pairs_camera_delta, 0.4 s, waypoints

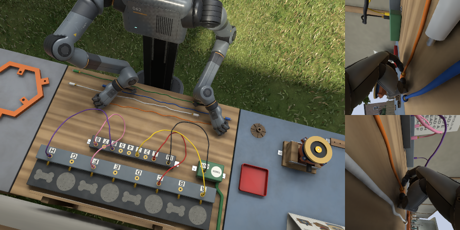R -388 -73 1322, -80 10 59, -31 77 -55, 8, tips 17 29 108, 25 64 109, 6 44 75, -13 40 67. L 270 67 1329, 67 40 62, 2 -85 53, 8, tips 17 -29 108, 25 -63 109, 6 -44 75, -13 -40 67. Base. Camera 1236, 9 -37 -92

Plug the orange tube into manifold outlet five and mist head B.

R: position x=-1 y=+1 z=+2 rotation rx=-0.1 ry=+0.0 rz=+0.0 grip=-7 thumb thumb_x=+0 thumb_y=+4 thumb_z=+0 index index_x=+0 index_y=-8 index_z=+0 middle middle_x=+0 middle_y=+0 middle_z=-1 ring ring_x=+0 ring_y=+0 ring_z=+0 | L: position x=+2 y=+1 z=+2 rotation rx=-0.1 ry=+0.5 rz=-0.2 grip=-7 thumb thumb_x=+0 thumb_y=-3 thumb_z=+0 index index_x=+0 index_y=+8 index_z=+0 middle middle_x=+0 middle_y=+1 middle_z=+0 ring ring_x=+0 ring_y=+0 ring_z=-1
